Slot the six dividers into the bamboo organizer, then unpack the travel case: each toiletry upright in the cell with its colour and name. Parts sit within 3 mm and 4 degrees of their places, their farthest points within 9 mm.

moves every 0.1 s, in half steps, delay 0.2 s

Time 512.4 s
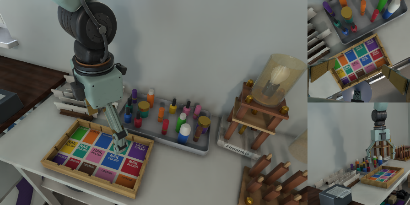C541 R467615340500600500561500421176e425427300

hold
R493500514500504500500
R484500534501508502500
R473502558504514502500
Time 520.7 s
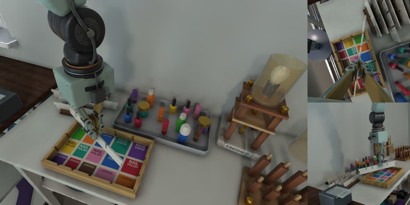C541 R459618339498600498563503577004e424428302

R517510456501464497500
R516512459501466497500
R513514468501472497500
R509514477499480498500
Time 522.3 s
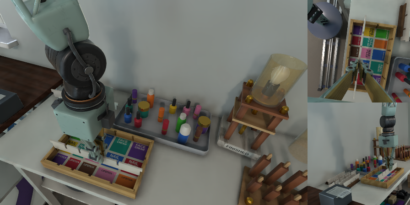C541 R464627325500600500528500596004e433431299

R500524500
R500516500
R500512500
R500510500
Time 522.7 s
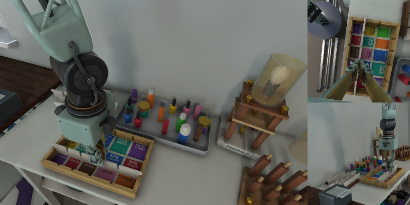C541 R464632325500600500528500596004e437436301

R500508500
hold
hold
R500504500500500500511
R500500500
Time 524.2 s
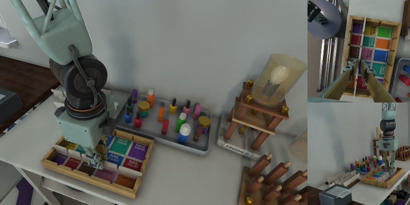C541 R464633325500600500528500596017e437436301

R486428533
R471450559498498501500
R462482582498496501494
R458500594
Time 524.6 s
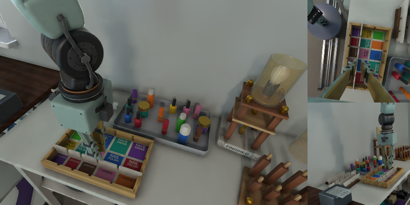C541 R462618330501600501528499596017e425426298

R456498593501498502500
R457498595503496501500
R456500593
R456500593504498502500
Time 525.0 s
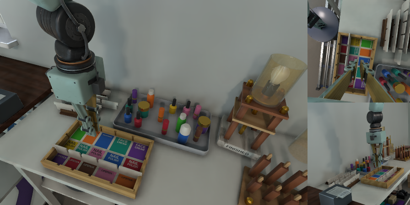C541 R453617350501600499526501597011e416428310

R457500595504498502500
R457500595504496502500
R455502596
R456504593503496501500
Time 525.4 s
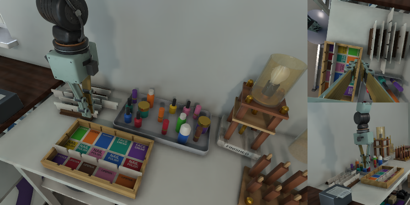C541 R444617370501600499524501597011e408432321

R456502593
R457504592504498502500
R459508588504498502500
R468514568
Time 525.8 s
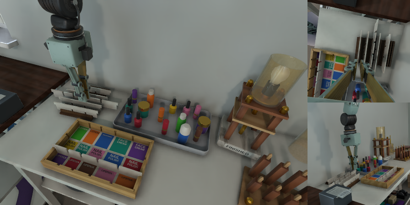C541 R434617390501600498522501598011e401437331

R477518546503498501500
R491514523
R498510508
hold
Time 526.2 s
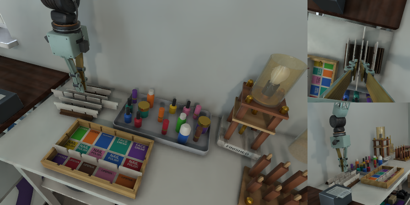C541 R428620403501600498520502598011e398442338

hold
hold
R500518500
R500536500501500502500
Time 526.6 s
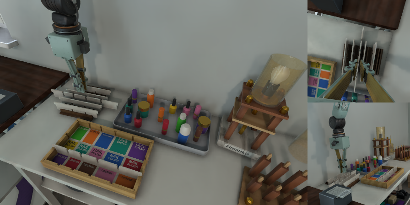C541 R428621404500600500520500598011e398443338

R500546500
R500538500
R500528500
R500518500
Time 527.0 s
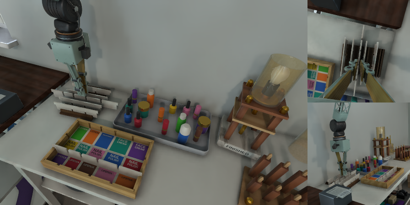C541 R428628404499600500520500598011e401448342

R500506500502500499500
hold
hold
hold
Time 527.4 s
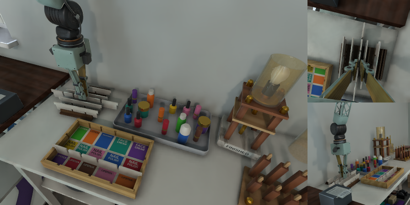C541 R428631404500600500520500598011e401449343

hold
R500500500500500500489
hold
hold
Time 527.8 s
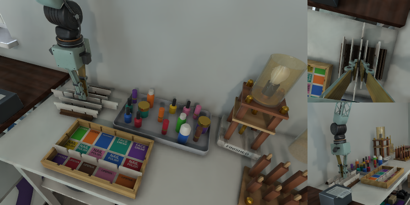C541 R428631404500600500520500598011e401449343

hold
hold
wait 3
R500476500
R502450496
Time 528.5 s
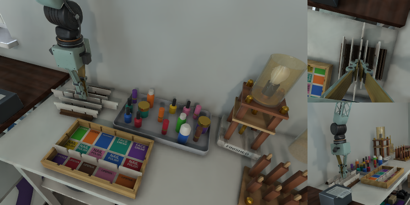C541 R428631404500600500520500598004e401449343

R512430478
R525432458
R541456431498502501500
R551484412498504501500
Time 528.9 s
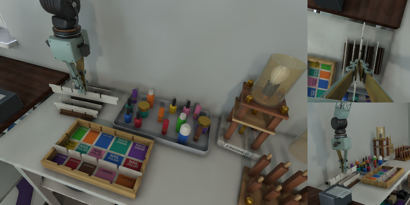C541 R431618399500600501520499598004e400439334

R557502404498504501500
R556500402497504499500
R555502405
R555502405494504499500
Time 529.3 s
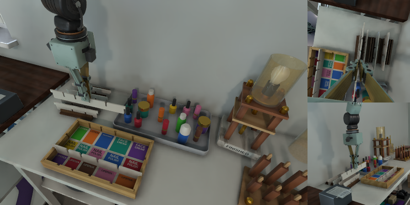C541 R442616379499600502523498597004e408433322

R556502402
R556504402497504499500
R557508404497504499500
R553510409496504498500
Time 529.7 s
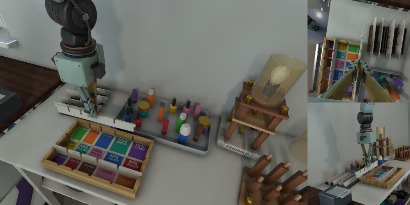C541 R454617358499600502525498597004e418430311

R541514428
R528516451496502498500
R515516476
R503510493
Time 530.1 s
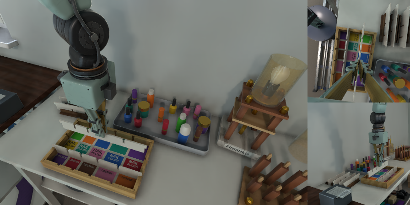C541 R463620342499600502528498596004e426430303

R498504501
hold
hold
hold
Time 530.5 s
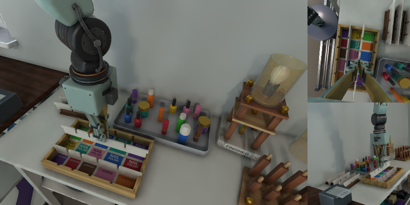C541 R464621341500600500528500596004e427430304

R501510502
R503520501
R500526500
R499524498
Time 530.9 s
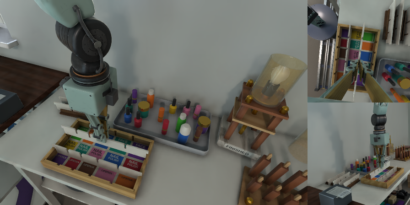C541 R464623341500600500528500596004e428432305

R500526500
R501530502
R503524501
R502516499
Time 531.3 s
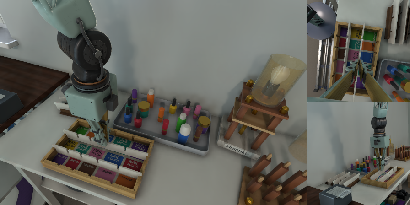C541 R464628341500600500528500596004e430435308

R500514500
R500514500
hold
hold
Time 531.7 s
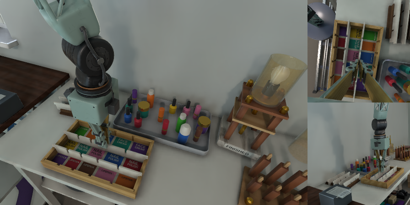C541 R464630341500600501528499596004e432437308

R500504500500500500511
R500502500
R500500500
hold
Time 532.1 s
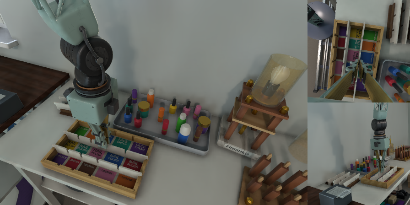C541 R464631341500600500528500596013e432437309

hold
hold
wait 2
R501480502
R495462508
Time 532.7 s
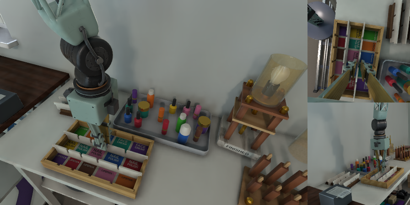C541 R464631341500600500528500596017e432437309

R472460530500498500500
R448474560
R436484575498496501500
R435486576
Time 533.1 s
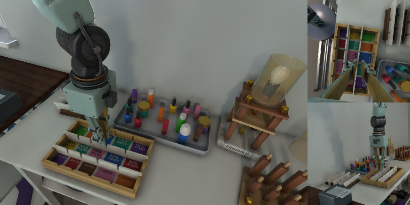C541 R460624346500600501527499596017e424432309

R436492577501496502500
R435492576501496502500
R435496576501496502500
R435496576501496502500
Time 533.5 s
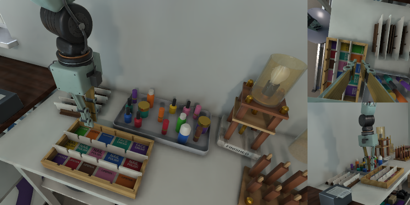C541 R446621362501600499524500597017e412432319

R435498576504496502500
R438502574504496502500
R452510555
R469516537502498503500
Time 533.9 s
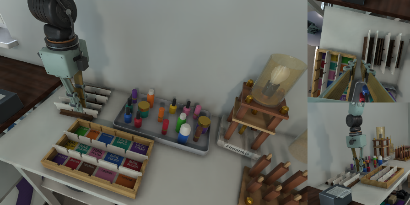C541 R432620379501600499521501598017e401434328

R485514517
R497510507
hold
hold
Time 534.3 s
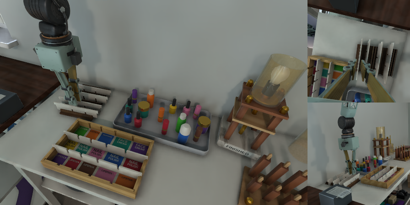C541 R426623386500600499520501598017e399437332

hold
R500518500
R502536499
R502544499
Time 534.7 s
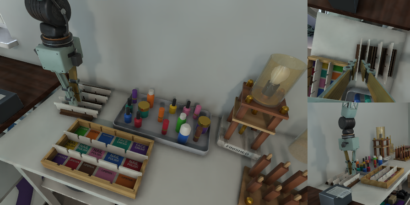C541 R426623386500600500520500598017e400438332

R499540498502500499500
R500528500
R500518500
hold
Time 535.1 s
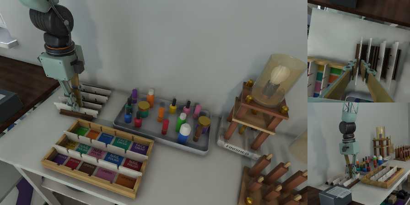C541 R426632386500600500520500598017e403443337

R499502498
hold
R500500500500500500483
hold
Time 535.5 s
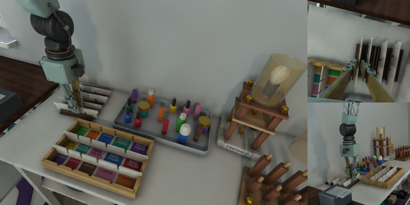C541 R426634385500600501520500598017e403444337

hold
hold
hold
hold
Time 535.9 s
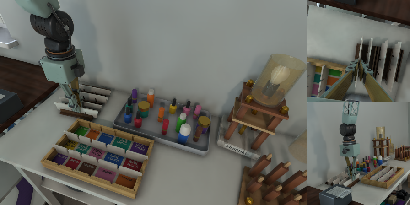C541 R426634386500600500520500598004e403444337

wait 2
R500476500
R504452495500502500500
R517442479500516500500
R535452466498530501500
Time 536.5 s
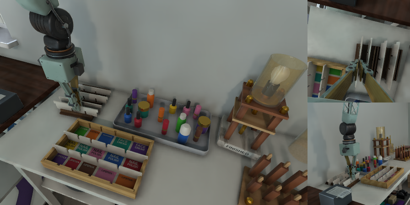C541 R426628385500600501521499598003e402440334

R544466457498536501500
R546482456498536501500
R546494456498536501500
R544494455497538499500
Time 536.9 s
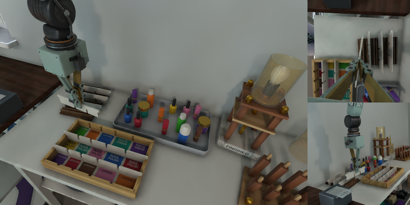C541 R434621378500600501541499591003e404434326

R544490455499538498500
R544490455499538498500
R544492455497538499500
R543494456497536499500
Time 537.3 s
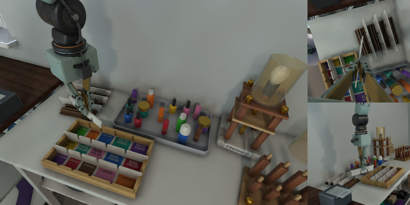C541 R445619367499600502568499573003e412431318

R544494455497536499500
R544492455499538498500
R544492455499538498500
R543492456499536498500
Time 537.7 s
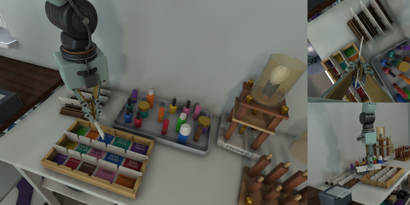C541 R454618357499600501586500550003e418430311

R546492456497536499500
R546494456497538499500
R544496455497538499500
R543496456499536498500
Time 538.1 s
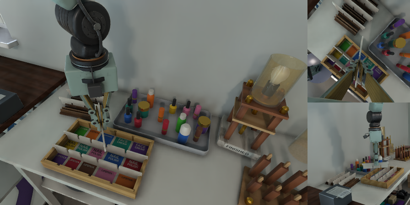C541 R464616347499600501597501524003e424429304

R543496456499536498500
R544500455497538499500
R544504455497538499500
R544508457499536498500
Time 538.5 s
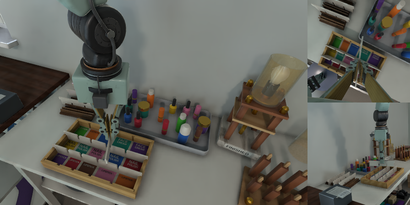C541 R474615337499600501600501495003e430428297

R535516466499528498500
R523524476498518497500
R510520489498508497500
R502510499499502498500
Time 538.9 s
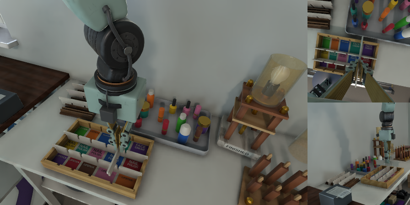C541 R482619329499600501596501473003e437431293

R500504500
hold
hold
hold
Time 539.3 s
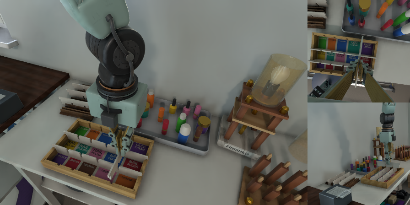C541 R482620329500600501596500472003e437432294

R498510501
R498520501
R501526502
R502524499
R500526500
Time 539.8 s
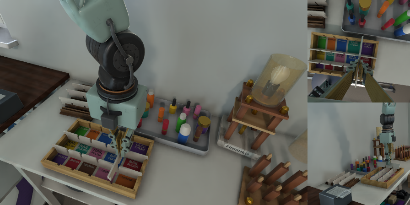C541 R482623329500600500596501473003e439434296

R500530500
R498530501
R498530501
R500524500
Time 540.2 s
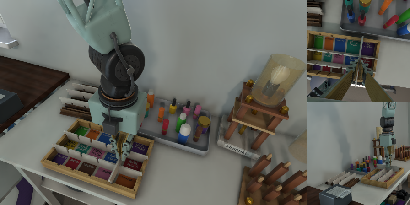C541 R482628329500600500596500473003e442438298

R500518500
R500512500
R498512501
hold
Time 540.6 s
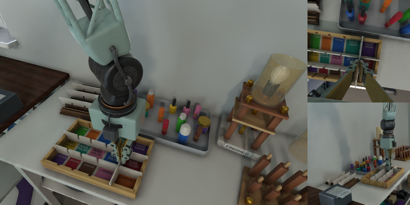C541 R482632329500600501596500473003e444440299

hold
R500504500500500500511
R500500500
hold
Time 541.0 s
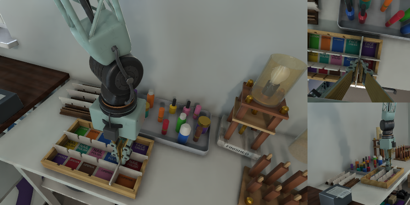C541 R482633329500600500596500473003e444440300

hold
hold
hold
hold
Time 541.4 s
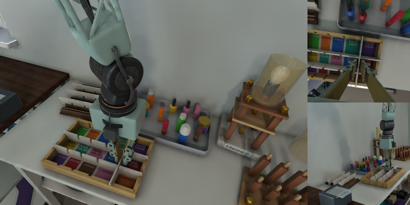C541 R482633329500600500596500473017e444440300

R500478500
R498454504500502500500
R489432512500508500500
R479430523500516500500
R466452536500524500500
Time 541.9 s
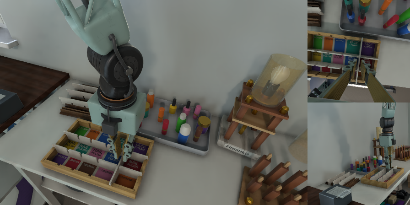C541 R481624330500600500595500470017e438434297

R458484549499532503500
R452504558499536503500
R450502556501536502500
R452500555501534502500
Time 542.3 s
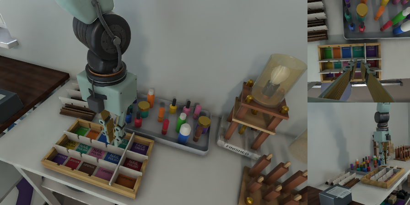C541 R472618340500600500586500449017e429430301

R453502557501534502500
R452502555501534502500
R451502553501536502500
R452502555503536501500
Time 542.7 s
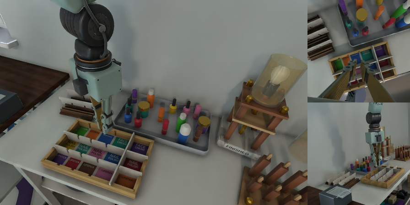C541 R462618352501600499570499428017e422431309

R452502555503534501500
R452500555502534503500
R452500555502536503500
R452502555503536501500
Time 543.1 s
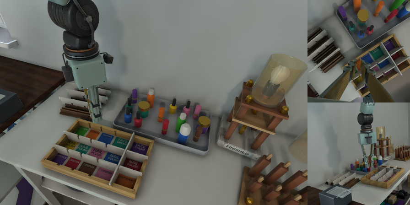C541 R451618364501600499548499412017e415432316

R452502555503534501500
R453502557501534502500
R453502557502536503500
R452504555504536502500
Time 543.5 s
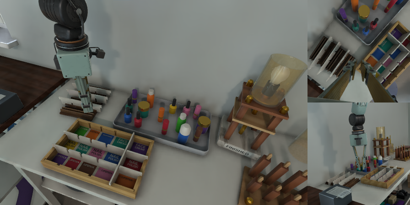C541 R441619376501600499522499402017e408434324

R454504554503534501500
R452506555501534502500
R454510551501534502500
R462512541503526501500
